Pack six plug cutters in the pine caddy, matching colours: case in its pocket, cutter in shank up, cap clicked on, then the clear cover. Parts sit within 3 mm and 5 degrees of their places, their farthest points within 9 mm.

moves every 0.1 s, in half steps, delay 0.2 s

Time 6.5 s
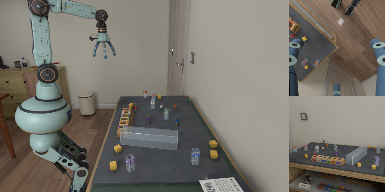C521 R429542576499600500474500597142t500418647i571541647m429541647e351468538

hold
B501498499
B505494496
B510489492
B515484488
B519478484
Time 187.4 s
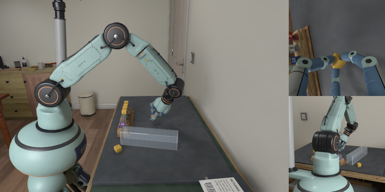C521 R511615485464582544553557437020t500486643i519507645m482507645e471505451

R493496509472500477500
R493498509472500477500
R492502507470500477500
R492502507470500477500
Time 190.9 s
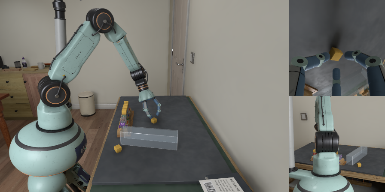C521 R508614487531589466557454432038t500474646i524513646m476513646e449490475

R453462424510502509500
R450474414511502511500
R449480412511502513500
R449486412513502512500
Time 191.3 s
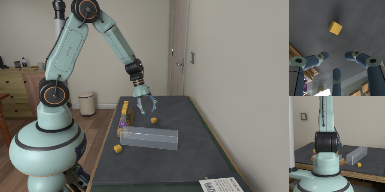C521 R499604473525593473559463428040t500472646i524514646m475514646e438479462

R448490411514502514500
R449492412514502514500
R448492411514502514500
R448496411514502514500
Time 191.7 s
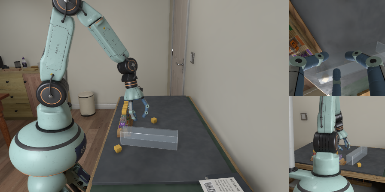C521 R488601454516597483561477424040t500472646i524514646m475514646e426473451

R449498412511500513500
R449500412509500512500
R448508415509500512500
R459530432508502510500
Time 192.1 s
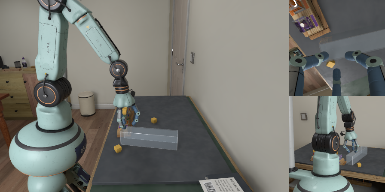C521 R476600435507600494561490422041t500472646i524514646m475514646e417470446

R473552452505500509500
R485558473
R495550491501500504500
R498530501
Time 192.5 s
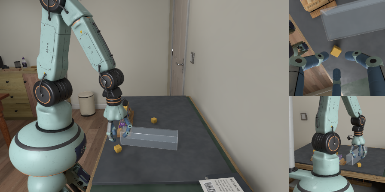C521 R468608422501600500561499421041t500472646i524514646m475514646e422472442

R500510500
hold
hold
R501510502
R499522503
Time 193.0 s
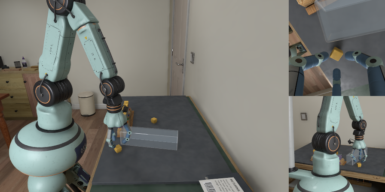C521 R468613422500600501561500421041t500472646i524514646m475514646e429474439

R501528502
R500528500t500505500i496498500m505498500
R500522500t500504500i497499500m503499500
R500512500t500503499i495497498m505497498
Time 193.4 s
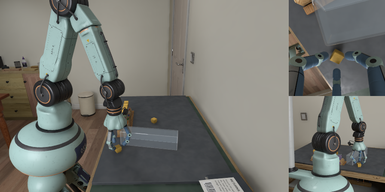C521 R467617422500600500561500421041t500472646i524514646m475514646e433476438

Rt500503500i497498500m503498500
Rt500503501i497498501m503498501
Ri502502501m498501501
Rt500504500m498502500
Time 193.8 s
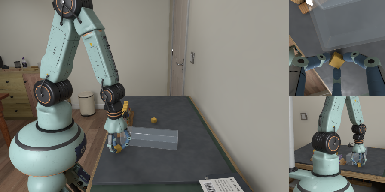C521 R467620422500600500561500421031t500476646i520511645m480511646e436477437

Rt500502499i497499499m503499499
R500498500500498500500t500505498i491495497m509495497
R500486500498488501500t500508496i486492494m514492494
R500472500498478501500t500509496i486492494m514492494
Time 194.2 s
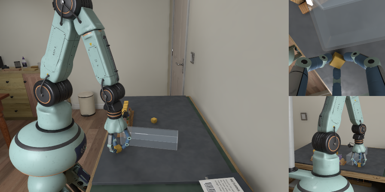C521 R467620422500600500561500421030t500481646i521512646m479512646e436477437

R501466502500470500500
R501466502500464500500i487494494m513494494
R501466502500462500500
R500466504500464500500
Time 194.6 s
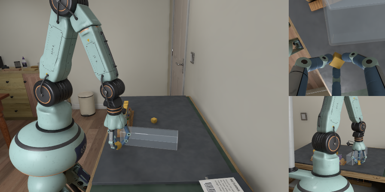C521 R467615422500600500572500431024t500482645i518510646m481509646e431475439

R498466507500462500500
R498468507500462500500
R501468508500462500500
R501468513501464502500
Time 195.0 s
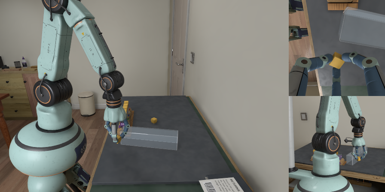C521 R467608423500600500589500454024t500482645i518510646m481509646e423472442

R500470517501464502500
R502474521500462500500
R501480525500462500500
R501486532500462500500
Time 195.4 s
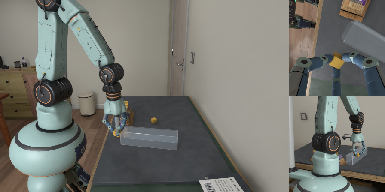C521 R468601426500600500598500480024t500482645i518510646m481509646e416470444

R502492533500464500500
R500498534500462500500
R500500534500462500500
R500500534500464500500
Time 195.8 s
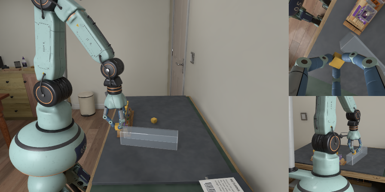C521 R468597432500600500600500509024t500482645i518510646m481509646e412469446

R501500536500464500500
R502500533500462500500
R502500533501462502500
R500500534503464501500
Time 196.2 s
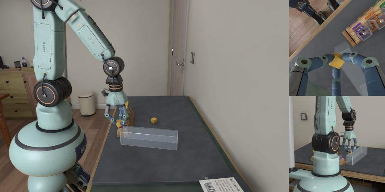C521 R468597440500600499593500537024t500482645i518510646m481509646e411469446

R500500534502464499500
R500500534500462500500
R501500536500462500500
R501500536500462500500m514495494
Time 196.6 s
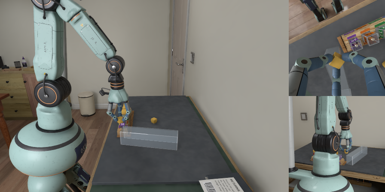C521 R468597447500600500579500561024t500482645i518510646m481509646e411469446

R501500536500464500500
R502500533502464499500
R502500533502464499500
R500500534500462500500
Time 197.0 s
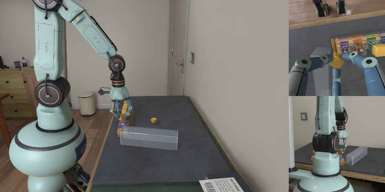C521 R468597455500600499558501581024t500482645i519510646m482510646e412469446

R500502534500462500500
R500502534501464502500
R500502534501464502500
R500504534500462500500
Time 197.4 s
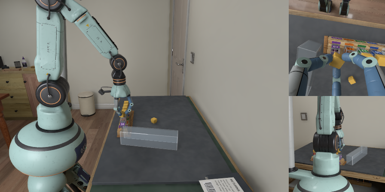C521 R469598462500600500533500594024t500482645i519510646m482510646e413470447

R501510530500466500500
R502514521502472499500
R502510510502484499500
hold
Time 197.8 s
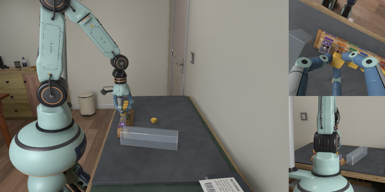C521 R469599469500600499506501600024t500482645i519510646m482510646e416470448

R498500501
hold
hold
R501504497503502501500
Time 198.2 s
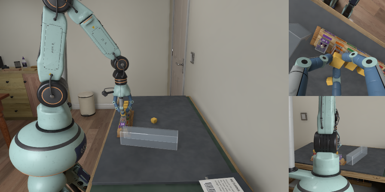C521 R469600471500600500499500600024t500482645i519510646m482510646e417470449

R503506497507504502500
R501508497
R500508500
R500510500
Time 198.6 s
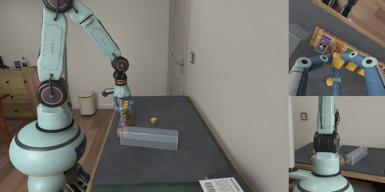C521 R469601471499600502500498600024t500482645i519510646m482510646e418471449

R500512500t500507497i486495494
R500514500
R500514500
hold
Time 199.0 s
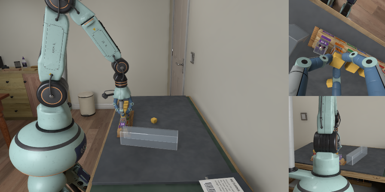C521 R469603471499600503501497600024t500482645i518510646m482510646e420471450

R498504501
hold
hold
R500504500t500505498i490496496m511496496
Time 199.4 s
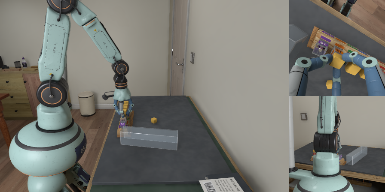C521 R469604471500600503501497600024t500482645i518510646m482510646e421471450

R500502500t500502500i496499499m504498499
Rt500499500i501501500m499500500
Rt500497500i502502500m497502500
Rt500495500i504502500m496503500
Rt500492500i505504500m495504500
Ri504503500
R500496500t500496501
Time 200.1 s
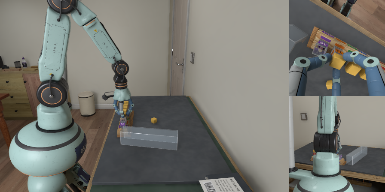C521 R469605471499600503501497600031t500479646i521512646m479511646e422472450

R502476499500496500500t500498501i501500501
R508454503500492500500
R530446512500484500500
R556450523497476499500m501500500
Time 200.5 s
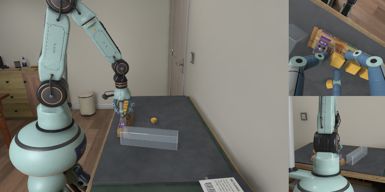C521 R469603471499600503500497600041t500472646i525514646m475514646e420471449

R575472529497470499500
R583494532498466501500
R581506531499464498500
R576512531499464498500
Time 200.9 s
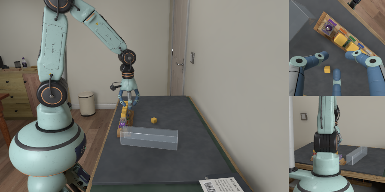C521 R480593475500600502483498599041t500472647i525514647m475514646e421471450

R574522530499464498500
R574534530499464498500
R568554527499466496500
R558572523499470496500
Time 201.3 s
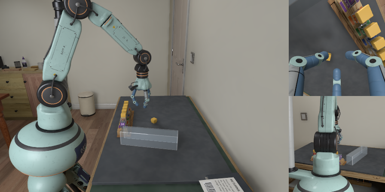C521 R497596481499600501457499590041t500472647i525514647m476514646e436477456

R535570514499478498500
R515556505499484498500
R503532501
hold
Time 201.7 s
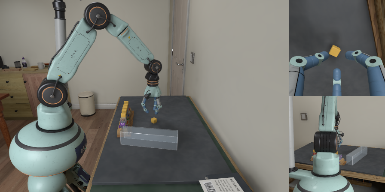C521 R509609486499600500438500578041t500472647i525514647m476514646e451487462

hold
hold
R501510497
R503522497
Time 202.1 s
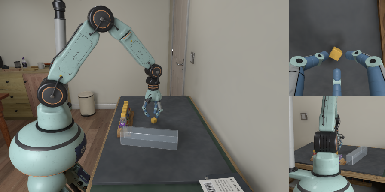C521 R510613486500600500435500576041t500472647i525514647m476514646e453489463

R501528497
R500528500t500506500i494497500m504497500
R500522500t500503500i497499499m501499500
R500512500t500505498i493496497m506497498
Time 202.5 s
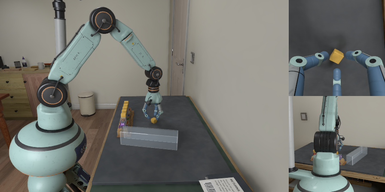C521 R510617486500600500435500576041t500472647i525514647m476514646e455490463

Rt500505500i495497500m504498500
R500502500i497498501
Ri502502501m498501501
Rt500501499i496498498m504498499
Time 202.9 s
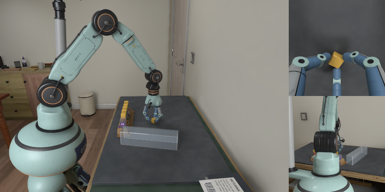C521 R510620486500600500435500576030t500478646i519511646m480512646e457492464

Rt500505497i490495495m509495496
R500496500t500508495i487492493m513492493
R499478498500502500500t500508496i488494494m512494494
R497456497502506499500
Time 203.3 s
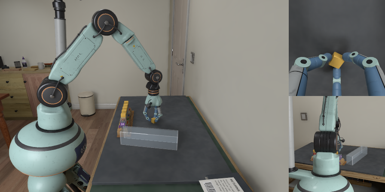C521 R510620486500600500435500576027t500480646i519510646m480511646e457492464

R489432494500514500500i489495495
R478414487500520500500
R464414478501524502500
R452424469501528502500
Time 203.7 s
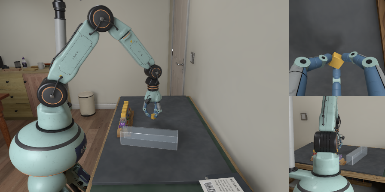C521 R509609485501600500441501581025t500481645i518509645m481510645e448484460

R441440463501532502500
R432456458501534502500
R427470455498534501500
R424480452498532501500
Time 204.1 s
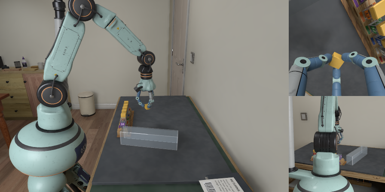C521 R499595479501600501458500591025t500481645i518509645m481510645e435477455

R420490449501532502500
R420500449501530502500
R426520453499524503500
R441538463499520503500
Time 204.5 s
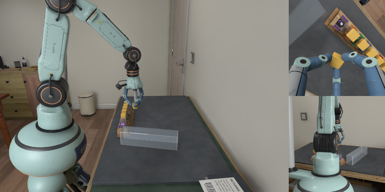C521 R482590469501600501481500598025t500481645i518509645m481510645e419471449

R464546478499514503500
R486544491498510501500
R497528497
hold
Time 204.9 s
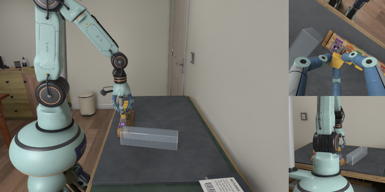C521 R469596461500600500497500600025t500481645i518509645m481510645e412469447

hold
hold
R500502500504500500500
R499506498
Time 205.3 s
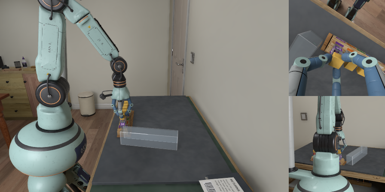C521 R469600460500600500499500600025t500481645i518509645m481510645e415470447

R499508498
R500510500502500499500
R500510500
R500510500
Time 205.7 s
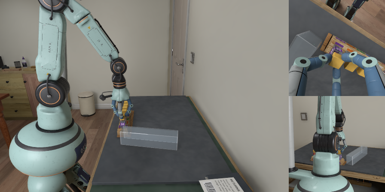C521 R469601460500600502499498600025t500481645i518509645m481510645e416470447

R500514500
R500516500
R500510500
hold
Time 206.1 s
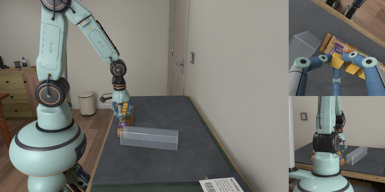C521 R469604460500600503499497600025t500481645i518509645m481510645e418471448

hold
R500502500t500503499i494497498m506497498
Rt500499500i499500500m501500500
Rt500498500i502501500m498501500
Rt500496500i503502500m497502500
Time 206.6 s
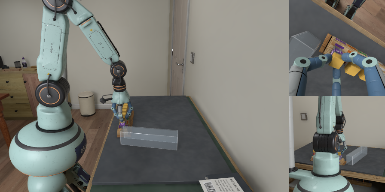C521 R469604460500600503499497600026t500480645i519510646m480511646e419471448

R500500500i503502500m497502500
hold
Rt500497500i502502500
R500496500t500497501i502502501m499501501
R500482500t500497501i502502501m499501501
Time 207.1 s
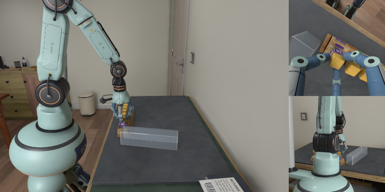C521 R469605460500600503499497600034t500476645i522511646m477512646e419471448

R500466504t500497501m499501501
R498464522
R498472546498500501500t500504501i496498500m505498500
R501486568t500504500
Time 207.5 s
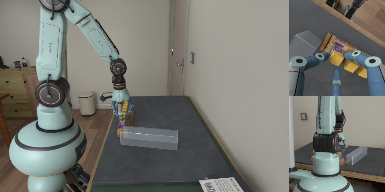C521 R469601461500600503499497600039t500473646i524513646m476513647e415470447

R499498582498498501500t500505500i496498500m505497500
R498500574t500505500i496498500m505497500
R499500554500500500500i496498500m504497500
R500500528t500505500i496498500m505497500
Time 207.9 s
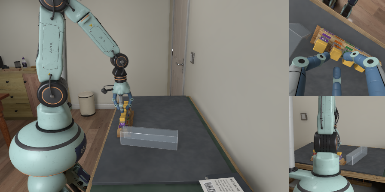C521 R469597474500600500499500600031t500476646i520512647m480512647e415470448

R499502509t500505500i496498500m505497500
R500502500t500505500i496497500m505497500
R500504500t500505500i496497500m505497500
R500504500t500505500i495497500m505497500
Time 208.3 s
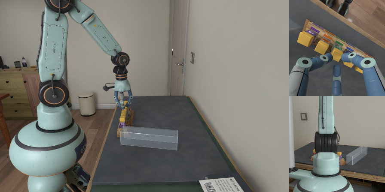C521 R468597481500600500499500600020t500482647i516509647m485508647e418471450

R500504500t500505500i495498500m505497500
R500504500t500505500i495498500m505497500
R500504500t500505500i495497500m505497500
Rt500505500i495497500m504498499
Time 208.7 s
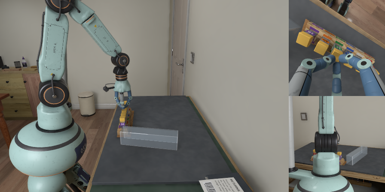C521 R469598481500600500499500600007t500489647i511506647m491505647e418471451

R500502500t500503500m502499499
R500502500t500505498i494497497m507496496
Rt500505497i494496496
hold
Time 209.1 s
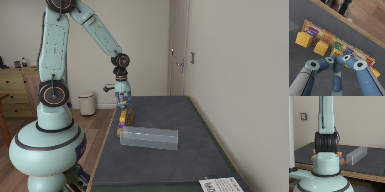C521 R469598481500600500499500600000t500492648i507504648m493504648e419471451

hold
R500508500t500505498m507496496
R500514500
R500516500
R500514500
